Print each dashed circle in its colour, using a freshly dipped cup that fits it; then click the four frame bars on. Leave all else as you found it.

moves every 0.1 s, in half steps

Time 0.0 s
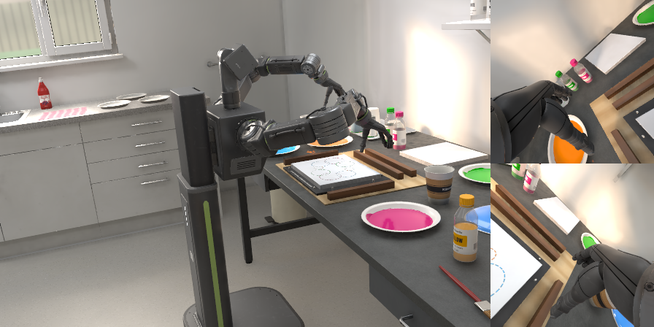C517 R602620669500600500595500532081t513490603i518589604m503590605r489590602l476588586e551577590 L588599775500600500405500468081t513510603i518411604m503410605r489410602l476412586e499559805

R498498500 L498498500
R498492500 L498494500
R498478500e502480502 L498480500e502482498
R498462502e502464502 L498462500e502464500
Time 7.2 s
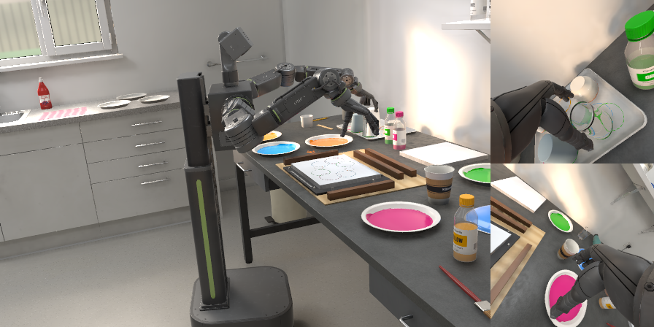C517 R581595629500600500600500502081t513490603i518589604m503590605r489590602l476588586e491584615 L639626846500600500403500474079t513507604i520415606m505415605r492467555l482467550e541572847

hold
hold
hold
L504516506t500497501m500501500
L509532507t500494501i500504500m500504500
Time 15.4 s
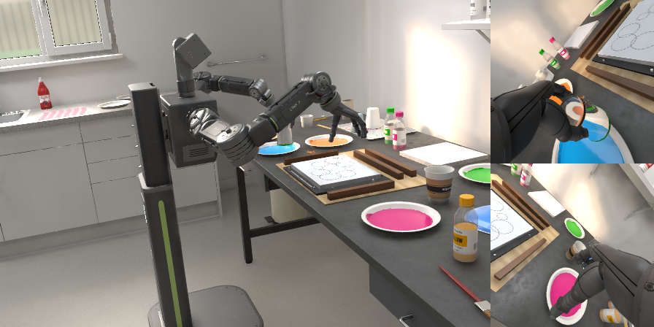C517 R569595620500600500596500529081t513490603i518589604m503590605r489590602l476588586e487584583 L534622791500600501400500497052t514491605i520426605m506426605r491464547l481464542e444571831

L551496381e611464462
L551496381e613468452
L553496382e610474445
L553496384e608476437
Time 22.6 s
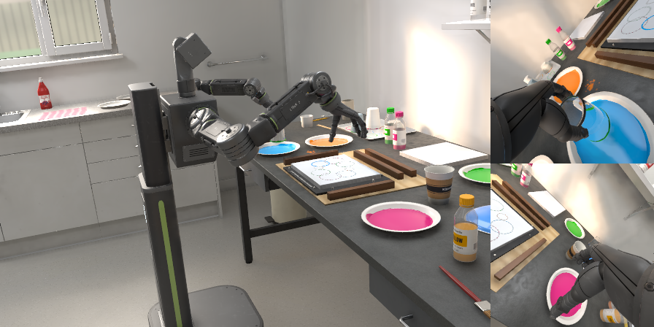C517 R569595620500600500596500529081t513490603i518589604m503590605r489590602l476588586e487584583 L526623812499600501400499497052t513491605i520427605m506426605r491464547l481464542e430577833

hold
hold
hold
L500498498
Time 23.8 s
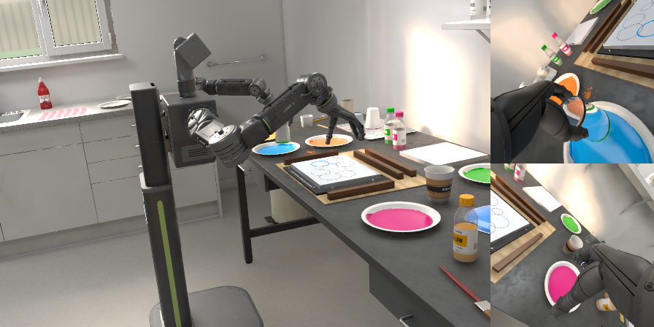C517 R565595611500600500597500523081t513490603i518589604m503590605r489590602l476588586e482584580 L533623805499600501400499503052t513491605i520427605m506426605r491464547l481464542e438577832

B502492452
B503490443
B504489435
L498498498 B504488430
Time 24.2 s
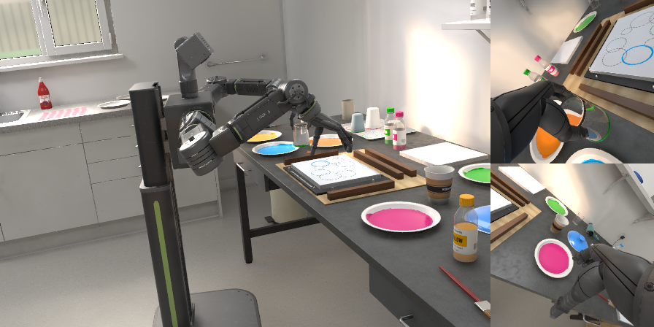C517 R549595584500600500600500505081t513490603i518589604m503590605r489590602l476588586e463584569 L553623781499600501402499521052t513491605i520427605m506426605r491464547l481464542e462577825

B504488426
B503487423
B503487422
B504487423
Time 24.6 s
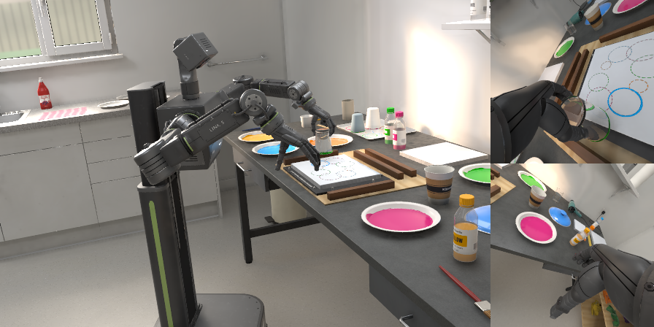C517 R521595554500600500598500482081t513490603i518589604m503590605r489590602l476588586e435584560 L571623745499600501410499543052t513491605i520427605m506426605r491464547l481464542e492577809

B504487426
B504488431
B503489437
B503491444
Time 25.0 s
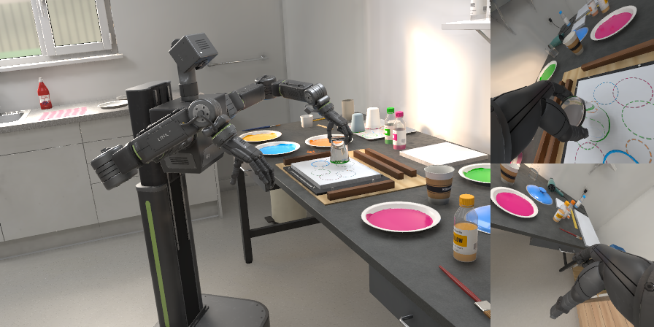C517 R492595534500600500592500462081t513490603i518589604m503590605r489590602l476588586e407584557 L579623710500600502421499561052t513491605i520427605m506426605r491464547l481464542e517577789

L497498504499500498500 B502492452
B502494462
B501496474
L499498503 B501498485
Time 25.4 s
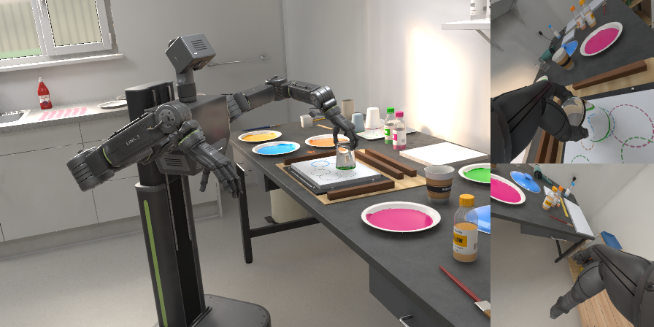C517 R476595526500600500588500453081t513490603i518589604m503590605r489590602l476588586e392584558 L581623692500600501427499569052t513491605i520427605m506426605r491464547l481464542e528577775

hold
hold
hold
hold
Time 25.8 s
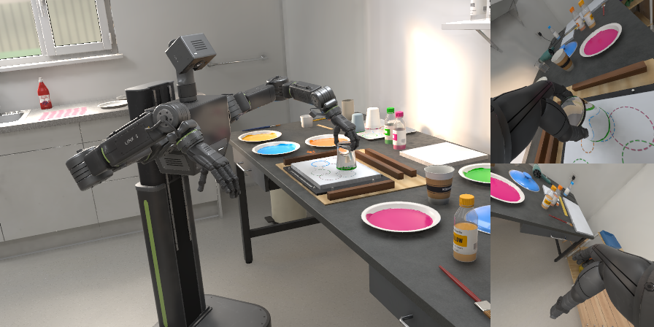C517 R475595526500600500588500452081t513490603i518589604m503590605r489590602l476588586e391584558 L581623692500600501427499569052t513491605i520427605m506426605r491464547l481464542e529577774

hold
L496508501
L496518501
L496524501
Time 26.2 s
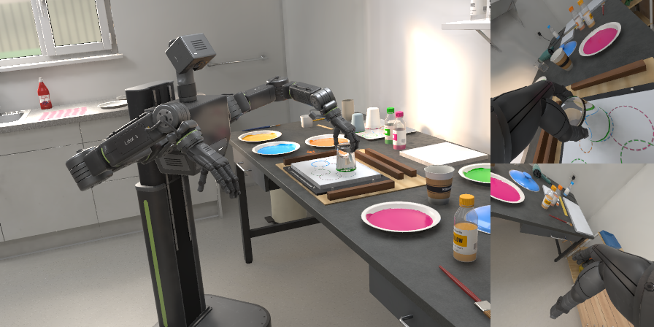C517 R475595526500600500588500452081t513490603i518589604m503590605r489590602l476588586e391584558 L581625692500600501428499569052t513491605i520427605m506426605r491464547l481464542e529577774

L497524499498500501500
L498522501
L498518501
L498514501
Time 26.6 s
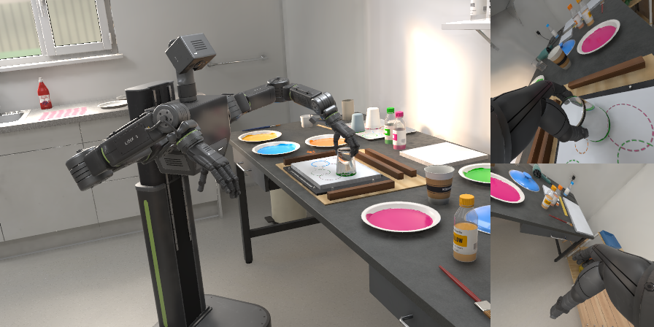C517 R475595526500600500588500452081t513490603i518589604m503590605r489590602l476588586e391584558 L581629692500600501428499569052t513491605i520427605m506426605r491464547l481464542e529578774

L498510501
L497508502
L498506504
L499500503
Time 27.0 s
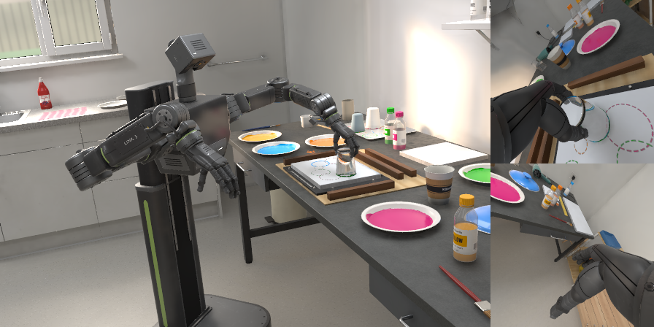C517 R475595526500600500588500452081t513490603i518589604m503590605r489590602l476588586e391584558 L580629692500600501428500569052t513491605i520426605m506426605r491464547l481464542e529578774

L499490503
L501478504500496500500
L507466510500492500500
L523464523500482500500
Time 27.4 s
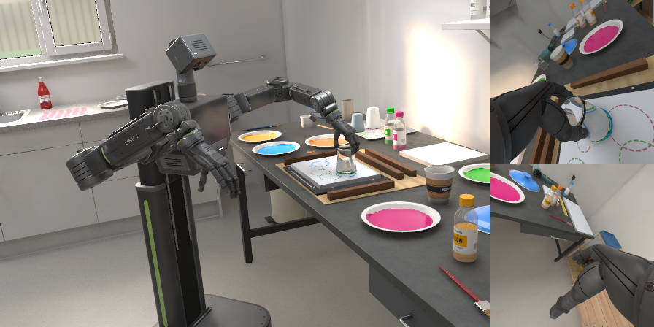C517 R475595526500600500588500452081t513490603i518589604m503590605r489590602l476588586e391584558 L582626693500600501425499567052t513491605i520427605m506426605r491464547l481464542e529578774

L543468538500472500500
L562480555500462500500
L574490566500458500500
L579496569502456499500
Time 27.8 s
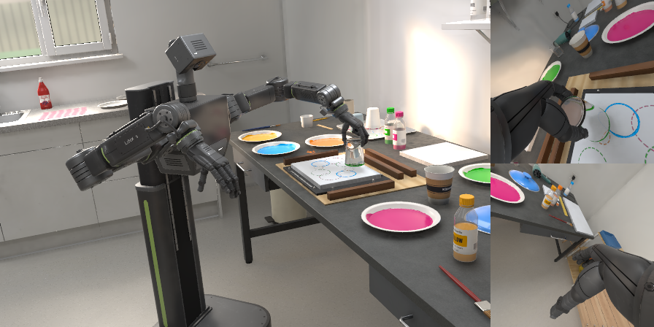C517 R475595526500600500588500452081t513490603i518589604m503590605r489590602l476588586e391584558 L593623702499600500413499548052t513491605i520427605m506426605r491464547l481464542e528578775

L580498571502456499500e509490489
L576498569502456499500
L570496563501460497500
L556496549501468497500
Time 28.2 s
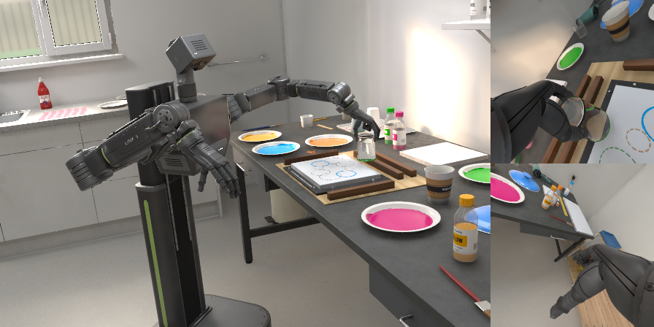C517 R475595526500600500588500452081t513490603i518589604m503590605r489590602l476588586e391584558 L606623713499600501403499525052t513491605i520427605m506426605r491464547l481464542e530577773

L538498534501478497500
L521498520502488499500
hold
hold
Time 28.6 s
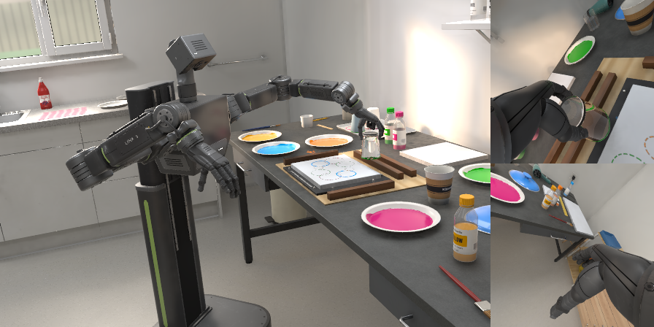C517 R475595526500600500588500452081t513490603i518589604m503590605r489590602l476588586e391584558 L610623717499600501402499518052t513491605i520427605m506426605r491464547l481464542e531576772

hold
hold
B500505502
B499515506
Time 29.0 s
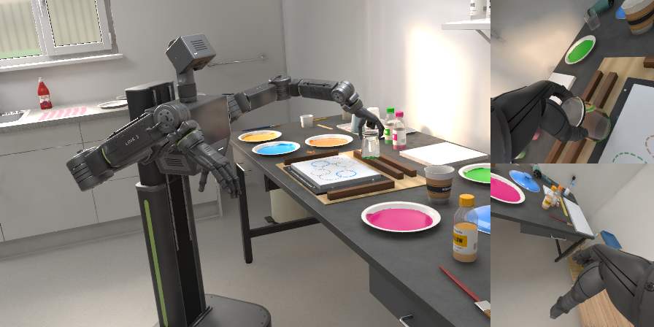C517 R476595527500600500588500453081t513490603i518589604m503590605r489590602l476588586e392584559 L610623718499600502401499517052t513491605i520427605m506426605r491464547l481464542e531576772

B497525510
B496535514
B495544518
B495551521
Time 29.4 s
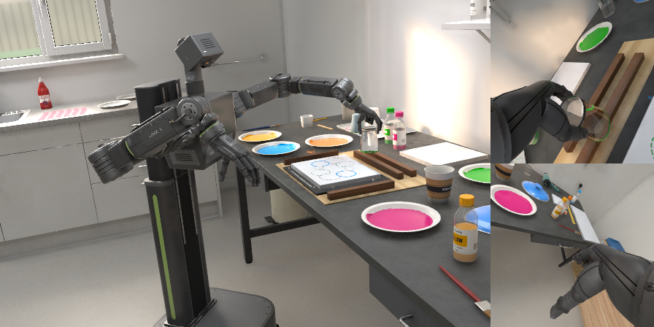C517 R490595545500600500590500457081t513490603i518589604m503590605r489590602l476588586e402584571 L615623742499600501401499513052t513491605i520427605m506426605r491464547l481464542e533576790

B494557523
B493562525
B492565526
B492567527
